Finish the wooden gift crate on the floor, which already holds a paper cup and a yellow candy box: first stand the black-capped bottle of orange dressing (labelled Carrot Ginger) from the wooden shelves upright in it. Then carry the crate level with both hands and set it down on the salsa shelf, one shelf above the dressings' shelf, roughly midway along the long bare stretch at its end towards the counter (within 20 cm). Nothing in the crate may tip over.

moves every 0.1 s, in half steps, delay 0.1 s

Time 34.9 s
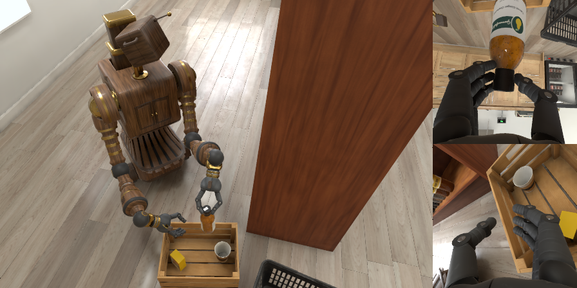C547 R448853433578561517471559424029t500475645i523522647m500522647r477522646e363822499 L484789418484563424598500479031t500524645i523477646m500475646r477481646e463796530

R417458453551542480500 L480488468498506501500
R417460453552540482500 L483488473500506500500
R422462457549538484500 L485488476
R429466461543532485500 L487490482499504498500
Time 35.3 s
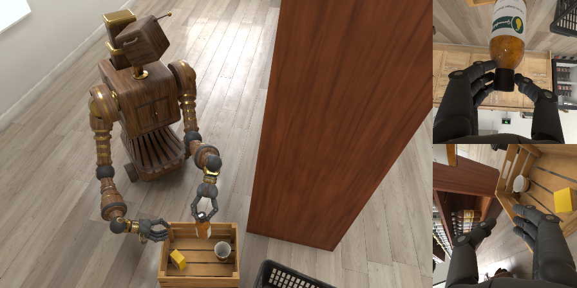C547 R428843421591541509463588471029t500475645i523522647m500522647r477522646e339819495 L479788409479563425596500473031t500524645i523477646m500475646r477481646e464788525

R443470469535524488500 L490492487
R461478479524516493500 L494492490498502501500
R479488489512510497500 L496494493
hold
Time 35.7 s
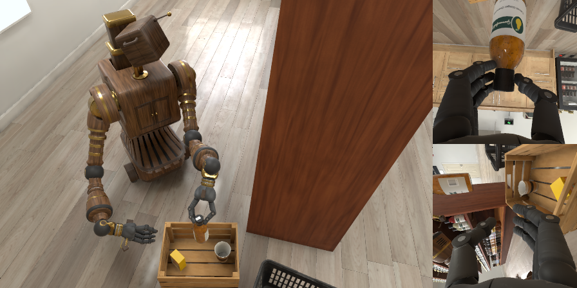C547 R417837415594533502467594498029t500475645i523522647m500522647r477522646e331817494 L477787406477562425596500471031t500524645i523477646m500475646r477481646e464785524

R500498500502500499500
hold
hold
R501502502 L499498503
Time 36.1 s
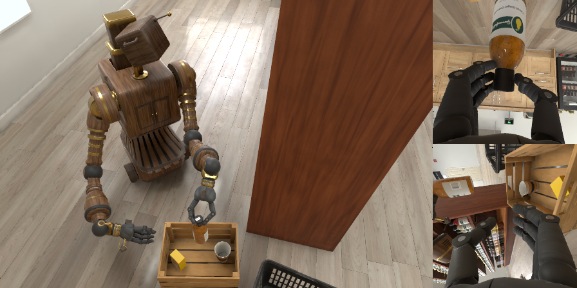C547 R417837415594533502467595500029t500475645i523522647m500522647r477522646e331817494 L477787406477562425596500471031t500524645i523477646m500475646r477481646e464785524

R501510502e498514501 L499508503e500512500
R498524501e498528501 L501520502e502524499
R498536501e498538501 L500532500e502534499
R500542500e501540502 L500538500e500540500
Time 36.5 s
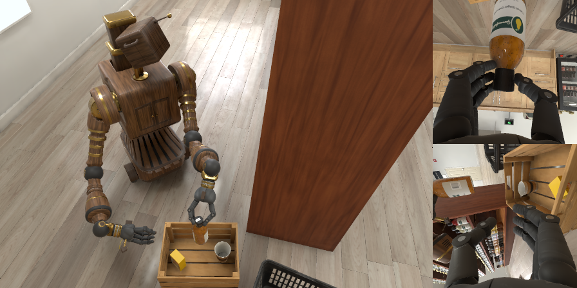C547 R417840415594533502467594500029t500475645i523522647m500522647r477522646e331820494 L477790406477562425596500471031t500524645i523477646m500475646r477481646e464788524

R500548500e503542501 L499546503e498544501
R500544500e503542501 L499542503e500542500
R500538500e500542500 L501534502e502538499
R500536500e500540500 L501532502e502538499
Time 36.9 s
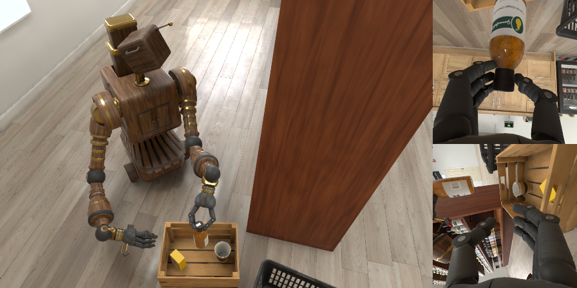C547 R417852415594533502467595500029t500475645i523522647m500522647r477522646e332831494 L477802406477562425596500471031t500524645i523477646m500475646r477481646e464800524

R500538500e500540500 L499536503e500538500
R501538502e500540500 L499536503e500538500
R501534502e498540501 L498530501e502536499
R500536500e498540501 L500534500e502538499
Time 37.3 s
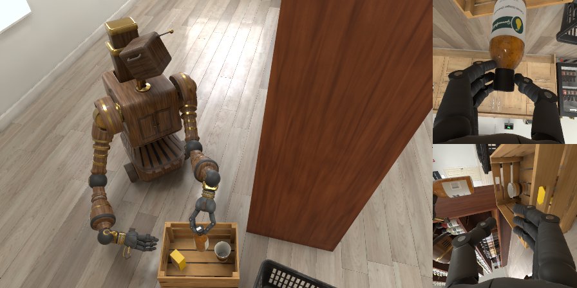C547 R417861415594533502467595500029t500475645i523522647m500522647r477522646e332840494 L477811406477562425596500471031t500524645i523477646m500475646r477481646e464809524

R500538500e498540501 L501534502e502538499
R500538500e500540500 L501534502e500538500
R500534500e498540501 L499532503e500538500
R500536500e498540501 L498534501e500538500
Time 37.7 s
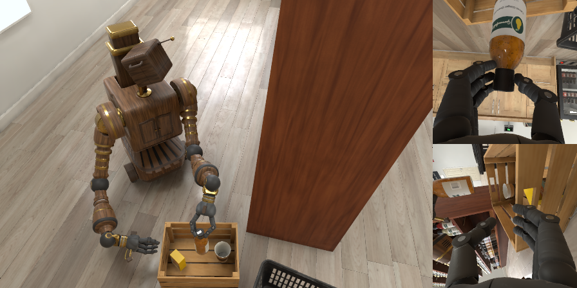C547 R417869415594533502467594500029t500475645i523522647m500522647r477522646e332847494 L477818406477562425596500471031t500524645i523477646m500475646r477481646e464816524

R498536501e498540501 L499532503e502536499
R498528501e496538500 L501524502e502534496
R500514500e497528499 L501512502e502522496
R500504500e499512498
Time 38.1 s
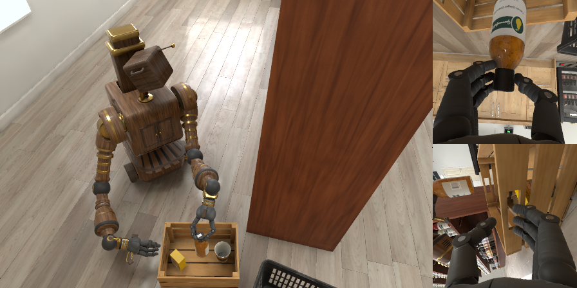C547 R417877415594533502467595500029t500475645i523522647m500522647r477522646e331857494 L477827406477562425596500471031t500524645i523477646m500475646r477481646e464825524

hold
hold
Lt500479492i500509498
hold
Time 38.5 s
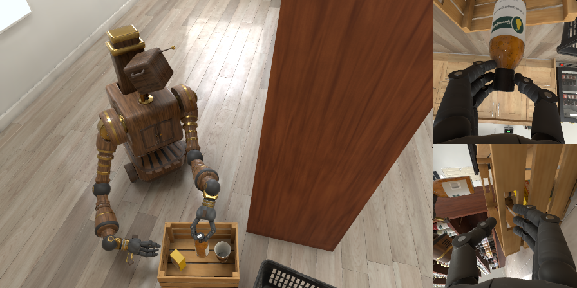C547 R417877415594533502467594500029t500475645i523522647m500522647r477522646e331857494 L477827406477562425596500471031t500524645i523477646m500475646r477481646e464826524

hold
R510498501
R522498501
R526498500
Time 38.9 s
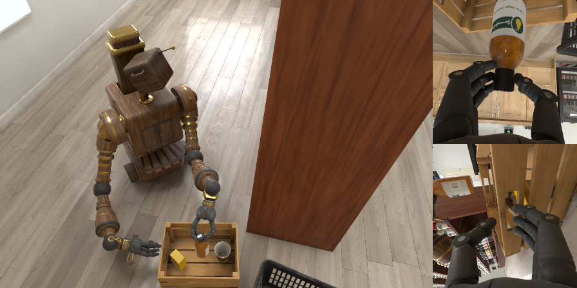C547 R419877415594533502467595500029t500475645i523522647m500522647r477522646e333858494 L477827406477562425596500471031t500524645i523477646m500475646r477481646e464826524

R523498500
R522498501
R523500502
R522500501
